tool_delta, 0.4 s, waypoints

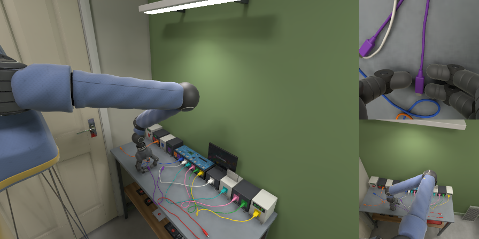R -196 809 968, 18 98 10, -87 21 -45, 19, tips 0 -22 158, 15 19 159, -15 19 159. Base. Camera 814, 1 41 91, 100 -1 0

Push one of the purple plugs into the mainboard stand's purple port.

R500500503500500500491t500506500i500497501m500497501 B500500500
